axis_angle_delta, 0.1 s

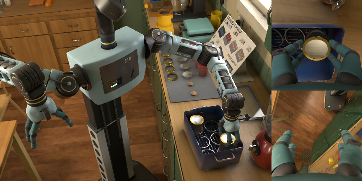R 265 -394 1410, 0 0 -100, 0 100 0, 112, tips 19 -66 131, 19 66 131, -19 66 131, -19 -66 131. L 513 277 1038, 5 -3 -100, 87 -49 6, 56, tips 19 35 130, 19 -37 131, -19 -36 131, -19 35 130. Base. Camera 949 -528 2081, -62 44 -65, 63 77 -8

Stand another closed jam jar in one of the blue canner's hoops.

right position: -0.1 0.0 0.0; rotation: -0.36 -0.93 -0.08 0.1
left position: -0.1 0.0 -1.4; rotation: 0.32 -0.95 -0.02 0.2; gripper: 4.1; thumb: -0.1 -2.2 -0.5; index: 0.0 3.5 -1.0; middle: 0.0 3.4 -1.0; ring: 0.0 -3.3 -1.0
base: 0.0 0.0 0.0
